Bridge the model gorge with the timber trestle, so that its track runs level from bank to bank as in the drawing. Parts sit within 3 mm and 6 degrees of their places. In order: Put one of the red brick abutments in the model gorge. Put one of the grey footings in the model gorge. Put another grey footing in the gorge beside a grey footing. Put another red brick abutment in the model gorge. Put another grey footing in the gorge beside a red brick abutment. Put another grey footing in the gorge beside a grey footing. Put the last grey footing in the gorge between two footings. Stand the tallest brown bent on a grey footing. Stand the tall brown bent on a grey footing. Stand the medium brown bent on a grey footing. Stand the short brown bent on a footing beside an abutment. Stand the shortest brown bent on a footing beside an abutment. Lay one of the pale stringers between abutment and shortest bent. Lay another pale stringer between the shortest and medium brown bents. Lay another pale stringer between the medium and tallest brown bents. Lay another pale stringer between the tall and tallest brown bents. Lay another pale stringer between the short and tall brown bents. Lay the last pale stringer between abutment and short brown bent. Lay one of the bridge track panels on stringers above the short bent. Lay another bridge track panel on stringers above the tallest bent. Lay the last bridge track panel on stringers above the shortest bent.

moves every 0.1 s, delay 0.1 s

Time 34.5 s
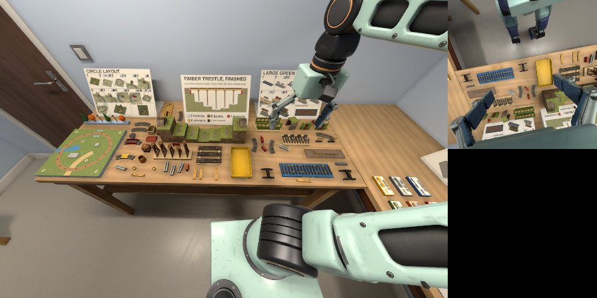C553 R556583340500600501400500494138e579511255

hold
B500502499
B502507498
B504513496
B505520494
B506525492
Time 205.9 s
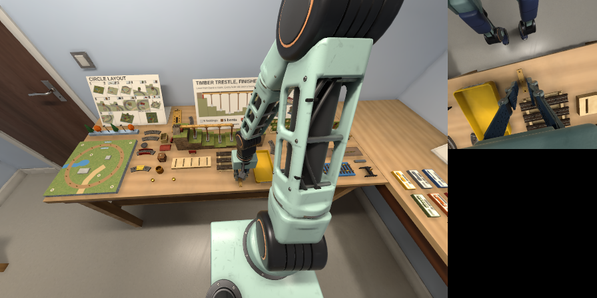C553 R519665335499600500400499492024e529511310

R500512500
R500507500
hold
hold
hold
R500500501500500500485
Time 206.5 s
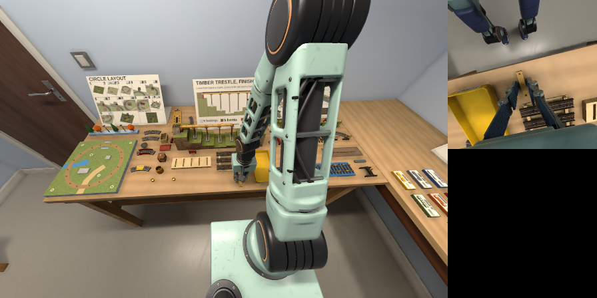C553 R519668335499600500400499492024e527513314

hold
R500500500
hold
hold
hold
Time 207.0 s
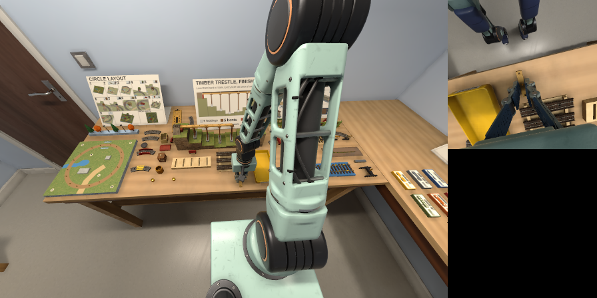C553 R519668335499600500400499492013e527513314

R500497500500500500495
R500493500
R500491500
R500493500
R500496500
hold
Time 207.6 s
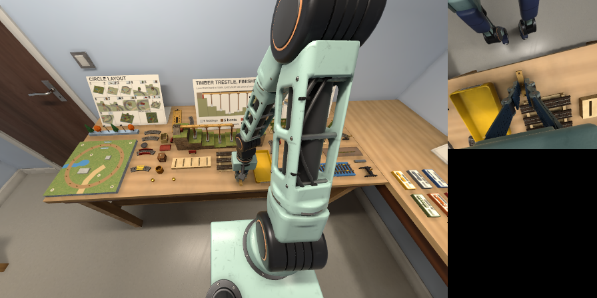C553 R519665335499600500400499492013e529511310

hold
hold
R500491506500496500500
R500482513500491500500
R500476524500485500500
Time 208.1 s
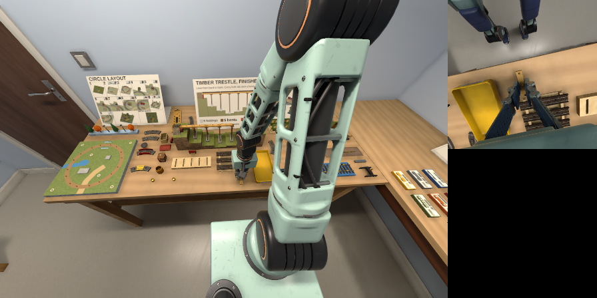C553 R519661338499600500401499485013e531509307

R500474533500479500500
R500475537499476500500
R500478537500476501500
R500481535500476501500
R500482533500475500500
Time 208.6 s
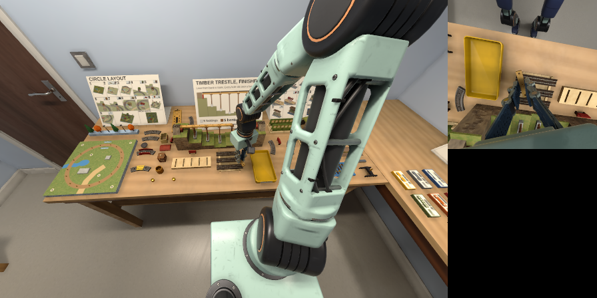C553 R519648357499600499416499445013e538509306

R500484532501475500500
R500484532501476500500
R500483533500476500500
R500483533500476500500
R500484534501475500500
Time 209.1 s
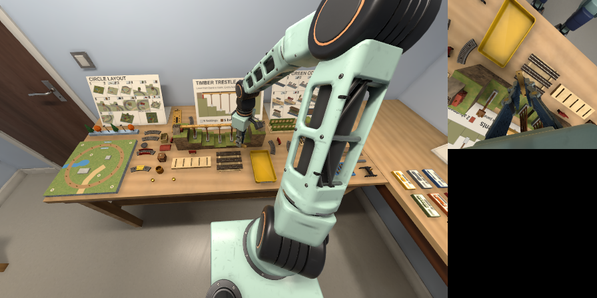C553 R519638375499600499451499413013e543513312

R500483535501475500500
R500483538500476500500
R500484540500476500500
R500487539501479500500
R500492536501483500500
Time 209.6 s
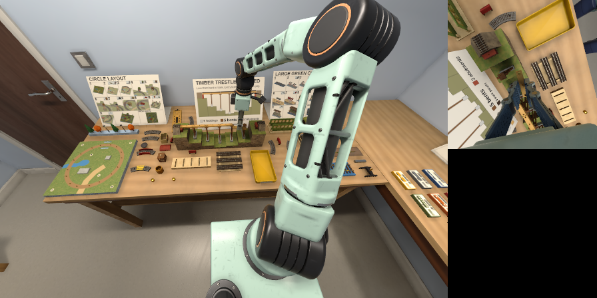C553 R519629396499600499494499400013e547522322

R499502523501489500500
R499511510501495500500
R500509502
R500503500
hold
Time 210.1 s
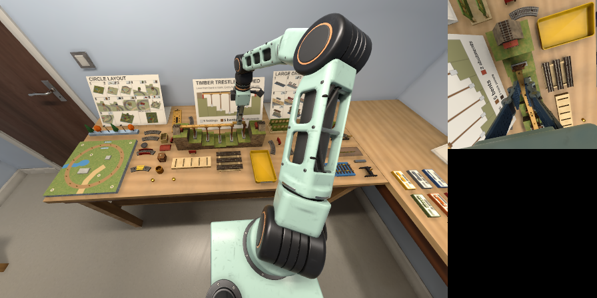C553 R519631402499600500504500400013e547526327

hold
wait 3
R500501500500499500500
R501503501500498500500
R501504501
R500504500
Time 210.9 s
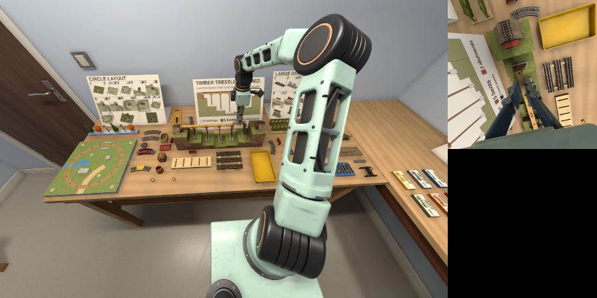C553 R520632403499600500506500400013e547527327

R500503500
R499502500
hold
R499502500
R500503500
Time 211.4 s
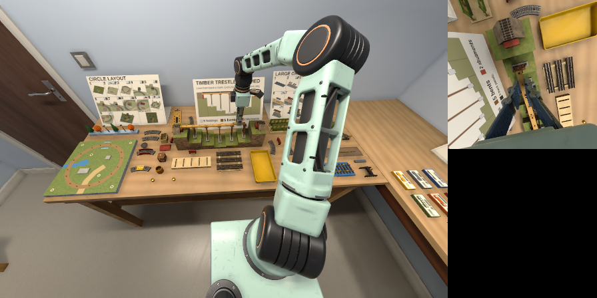C553 R519634403499600500506500400013e547527328

R500505500
R499504499
R499502500
hold
hold
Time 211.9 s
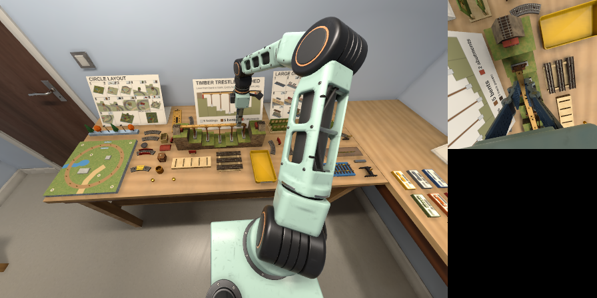C553 R519635403499600500506500400013e547528328

R500501500500500500514
R500501500500500500508
hold
hold
R500498500
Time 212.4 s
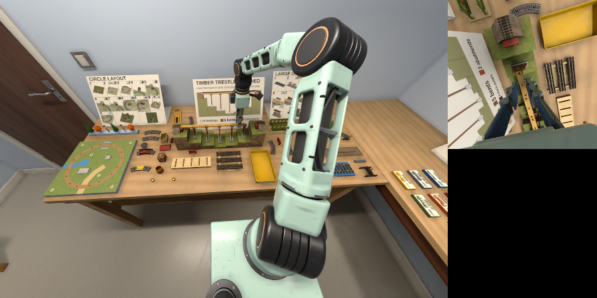C553 R519635403499600500506500400021e547528328

R502490500
R506481500500502500500
R521480500500507500500
R537484500500512500500
R546489500500516500500
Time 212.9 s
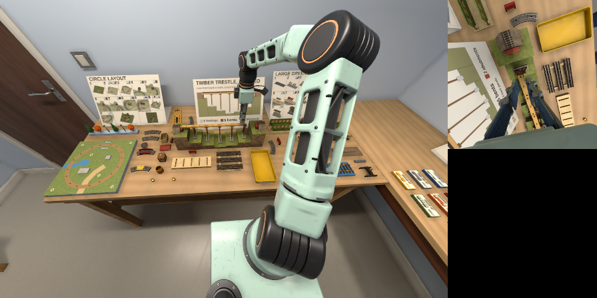C553 R528627403499600500496500400021e550524324

R549492500500518499500
R549495500500520499500
R549496500500520500500
R549497500500520500500
R548499501500519499500
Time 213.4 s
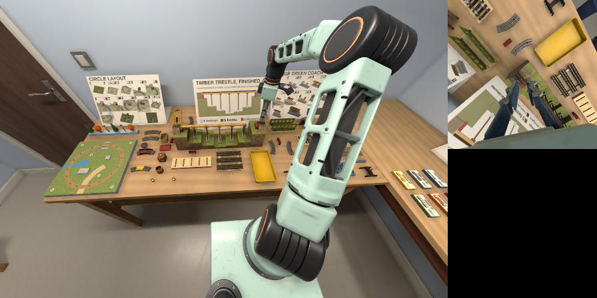C553 R555624403499600500460500408021e557523320

R546502500500516499500
R541504500500513500500
R530508500500510500500e514508502
R520510500500507499500
R510507500
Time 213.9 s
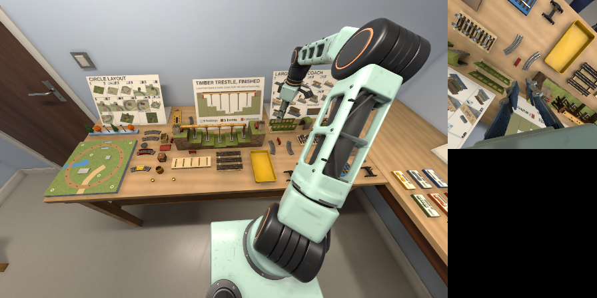C553 R574628403499600500440500420021e564527321

hold
hold
hold
hold
B501498500
B504493500
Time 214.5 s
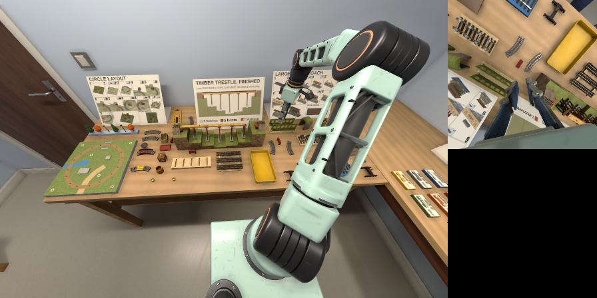C553 R575628403500600500439500420021e565527321

B507488500
R501501501 B509484500
B511479500
B513475500
B515472500
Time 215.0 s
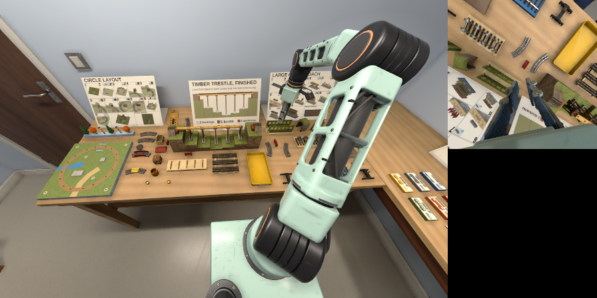C553 R575628403500600500440500420021e566527322

B517470500
B518467500
B519465500
B520464500
B520463500
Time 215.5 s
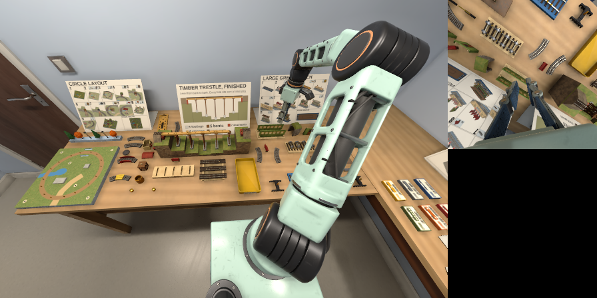C553 R575628403500600500440500420021e566527322

B520463500
B520464500
B519466500
B518468500
B516470500
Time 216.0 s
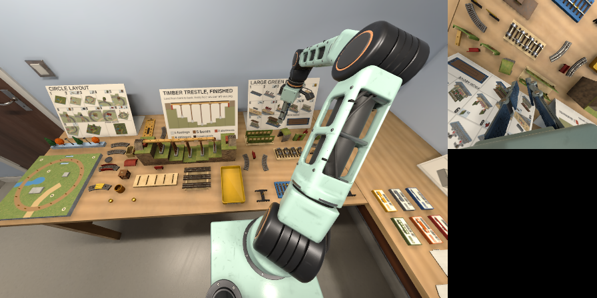C553 R575628403500600500440500420021e566527322

B514473500
B513477500
B511481500
B508485500
B505489500
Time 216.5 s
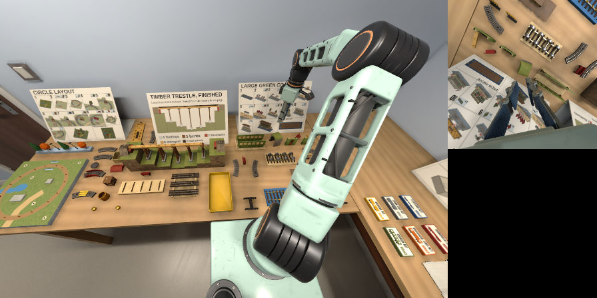C553 R575628403500600500440500420021e565528321

B503494500
hold
hold
hold
hold
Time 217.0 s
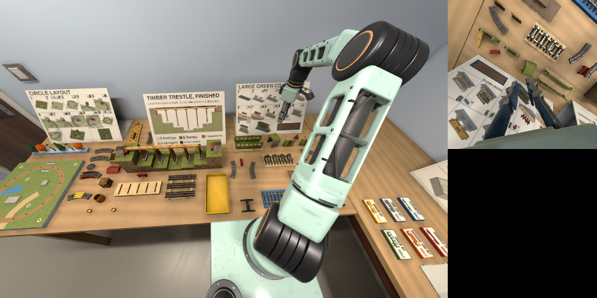C553 R575628403500600500440500420021e565527321

hold
R506496500500502500500
R515494501500504500503
R528501501500508500500
R538512502500511500500
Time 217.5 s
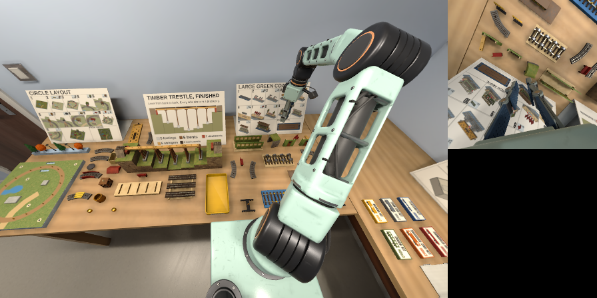C553 R582627403500600500434500425024e567529321

R543518502500514500500
R544520502500516500500
R543522502500518500500
R543523502501518499500
R542523503501518499500
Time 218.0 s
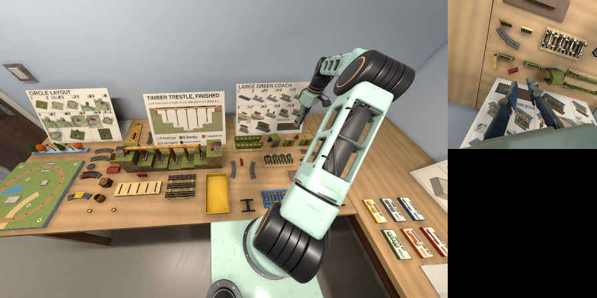C553 R606639404500600500414499449024e576542326

R541523503501517499500
R541525502500516499500
R538526502500515499500
R531526502501512499500
R524525502501508499500
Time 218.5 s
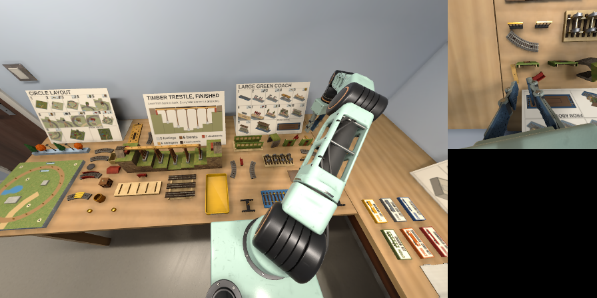C553 R626652405500600500403499476024e583562331

R513521501500504499500
R504516501
R500508501
R499502500501500500500
hold
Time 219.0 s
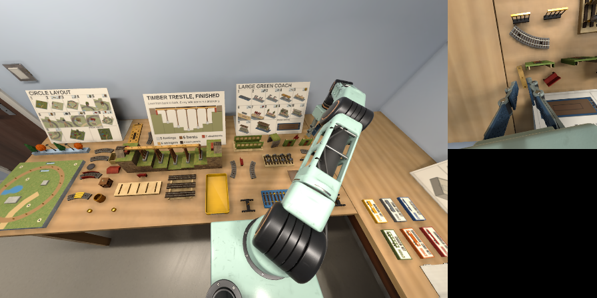C553 R630659405500600500402500479024e585569333

hold
R500500501
hold
hold
R499507501500499500500
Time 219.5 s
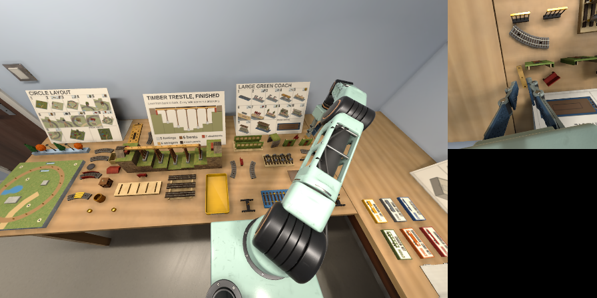C553 R630659405500600500402500479024e585569333

R499515501500498500500
R499519501
R500518501
R500513500
R500508500
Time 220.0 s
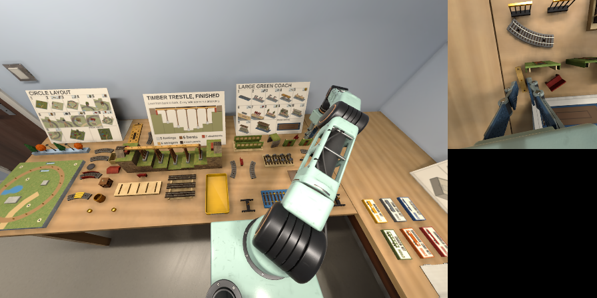C553 R629668406500600500402500478024e585574334

hold
R500501500
R500500500500500500485
hold
hold
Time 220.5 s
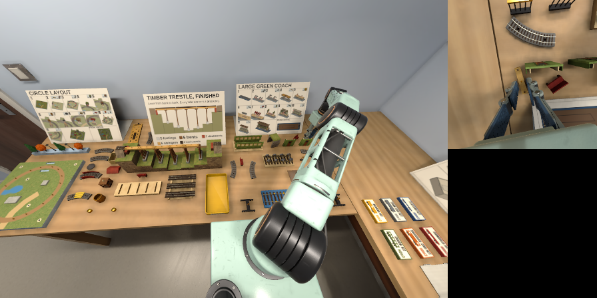C553 R629668406500600500402500478014e585574334

hold
hold
R500496500500500500495
R500491500
R500491500
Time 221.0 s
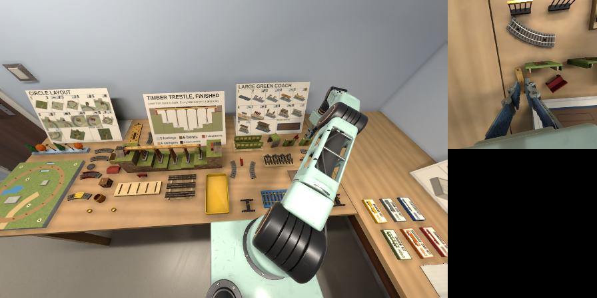C553 R629667406500600500402500478013e585573334

R500494500
hold
hold
hold
R500488500
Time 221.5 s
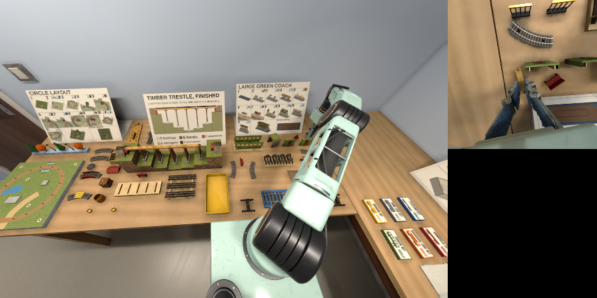C553 R629665406500600500402500478013e585572333

R500475500
R498461499500498500500
R494454498500496500500
R481456494499494500500
R467466491499492500500
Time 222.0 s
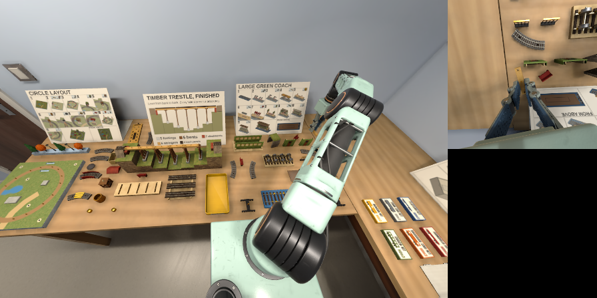C553 R625645405500600500404500472013e582556330

R457479489499490500500e486453483
R452489487499489501500
R450493486499489501500
R448493487500488501500
R449493487500487501500
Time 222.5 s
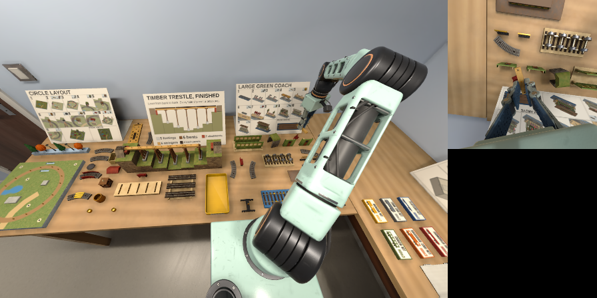C553 R599638398501600501412501453013e573533321

R449494487499487501500
R449494487499487501500
R448494487499486501500
R449493487499485501500
R450494487499485501500
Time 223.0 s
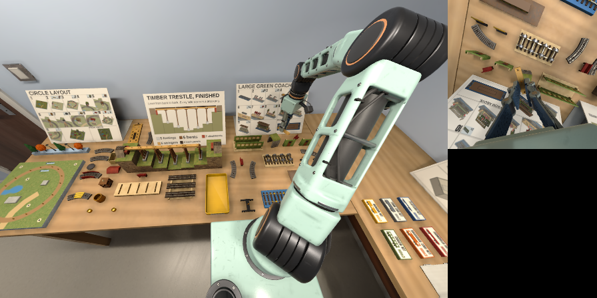C553 R571634391501600500428501431013e562521315

R449494487499485501500
R448493487500485501500
R449493487500486500500
R449494488499486500500
R449494488499485501500
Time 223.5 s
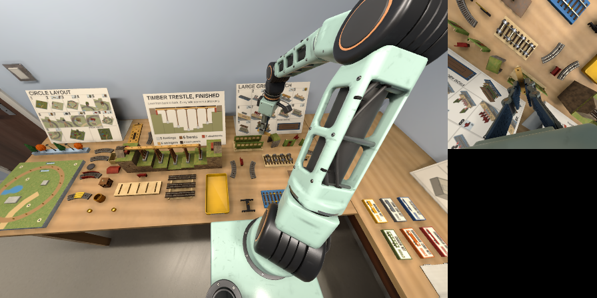C553 R542631384501600500450501413013e551514310

R449494488499485501500
R449494487500486501500e488495496
R449494487500487500500
R450494487500487500500
R448494487499487501500
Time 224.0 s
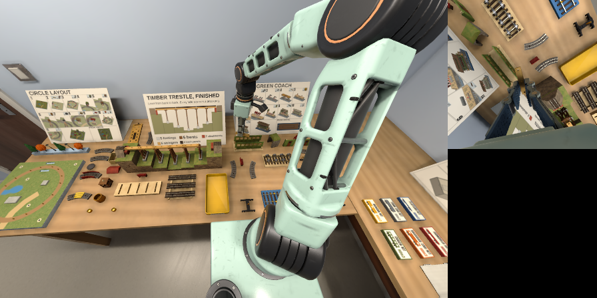C553 R511627376501600500478500402013e542510308

R449494488499488501500
R448493488500488501500
R449494487500489500500
R449495487500490500500
R455502489500492501500
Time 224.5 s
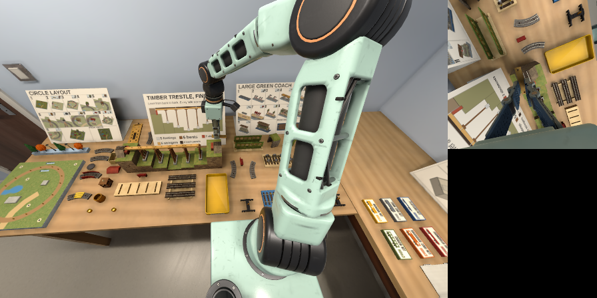C553 R483624369501600500498500400013e533511310

R463508491500493501500
R479514495
R492515498500498501500
R499510499
R501503500500500500500
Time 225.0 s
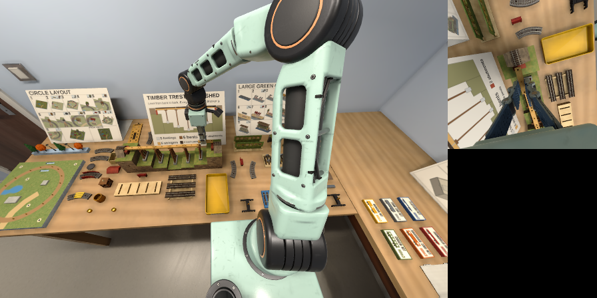C553 R475630367500600500504500400013e528514314

hold
hold
R500500500
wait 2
R500501500
R500504499
R500506499
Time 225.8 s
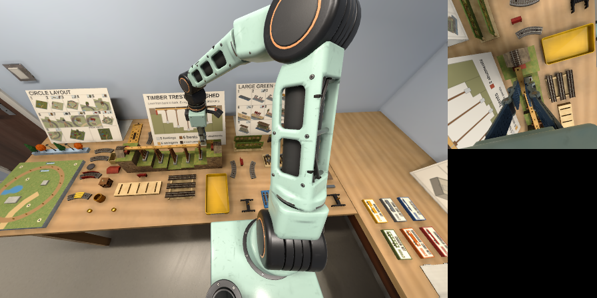C553 R475630367500600500504500400013e528514315

R500506499500499500500
R500505499
R500504499
R500504500
hold
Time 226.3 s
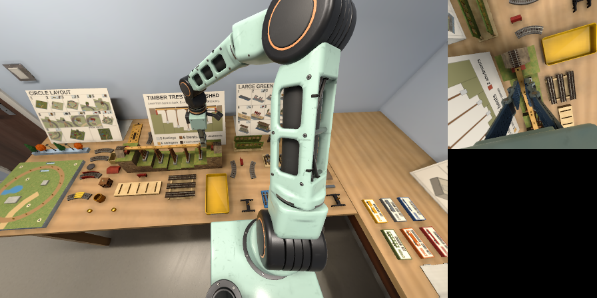C553 R475633366500600500505500400013e528515316

R500502500
hold
R500502500
R500504500
R500505500
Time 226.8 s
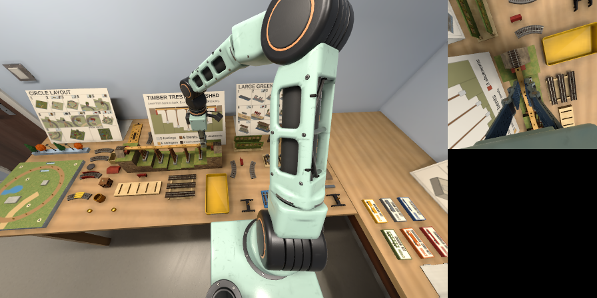C553 R475635366500600500505500400013e527515316

hold
hold
hold
R500501500500500500514
R500501500500500500508
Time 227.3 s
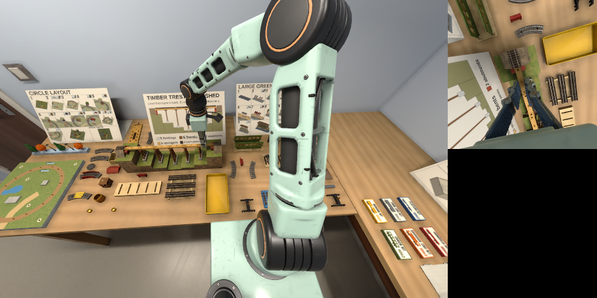C553 R475635366500600500505500400015e527516317

hold
hold
R499498500
R498489499
R496482494500500500509
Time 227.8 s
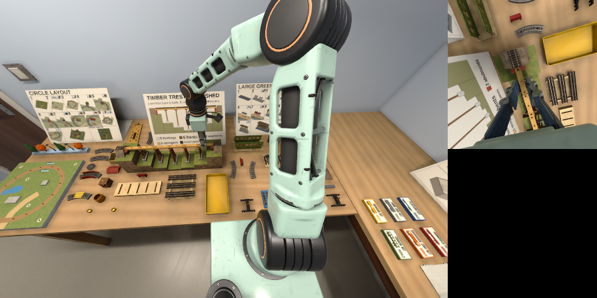C553 R475633366500600500505500400021e527515316

R489482479
R481487465
R477492459
R476496457
R476499457e492493486
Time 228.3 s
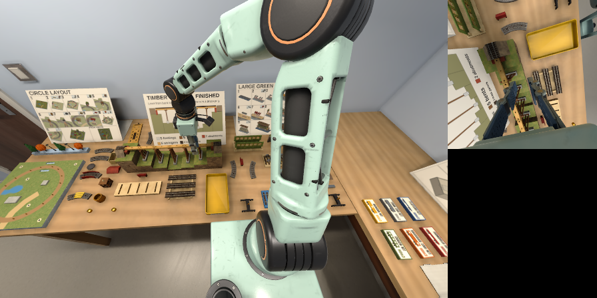C553 R465627348501600500505500400030e523508305

R476501457499500501500
R477506458
R477512459
R478521462
R482529467
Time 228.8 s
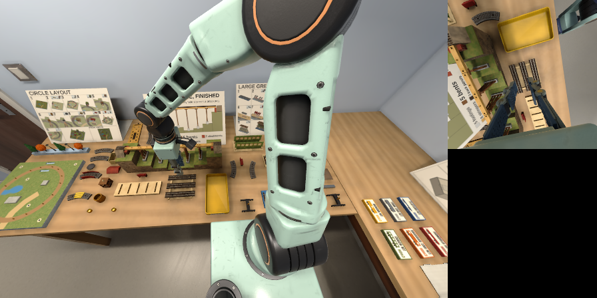C553 R452632326500600500505500400030e516508302

R486537475500499501500
R490541482
R495539490
R498533496
R500525498
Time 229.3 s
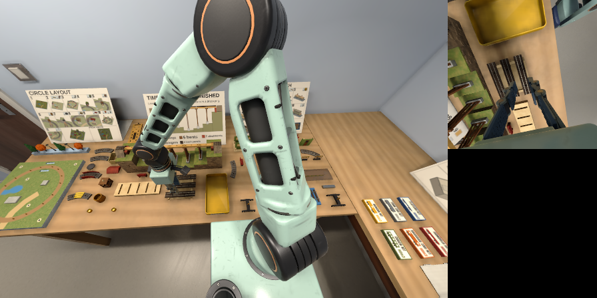C553 R447653317500600500505500400030e503516309

R500517499
R500508500
hold
R501500500
hold
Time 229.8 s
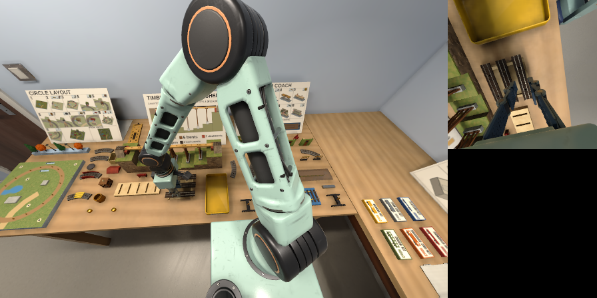C553 R447658317499600500505500400030e500518311

hold
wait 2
R500507500
R500514500
R500517499
R501516500
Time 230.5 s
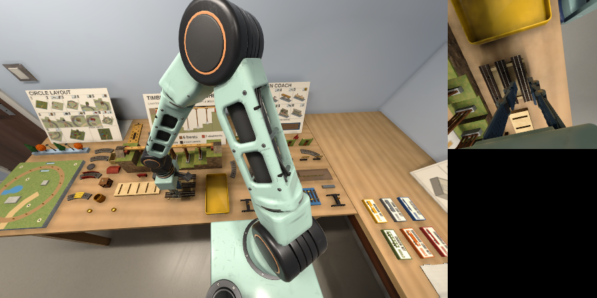C553 R447662317499600499505500400030e498520312

R501512500
R500506500
hold
hold
R500500500500500500489
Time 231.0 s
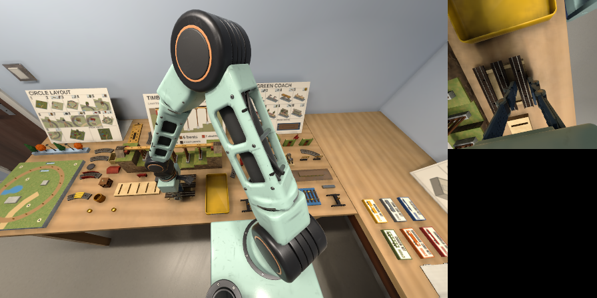C553 R448666316499600500505500400030e495522313

hold
hold
hold
hold
R500495500500500500492
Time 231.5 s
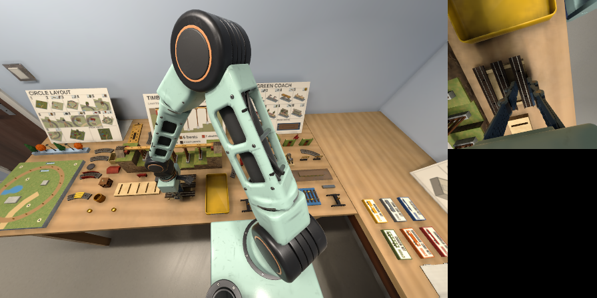C553 R447666316499600500505500400026e495522313

R500491500
R500492500
R500495500
R500497501
hold
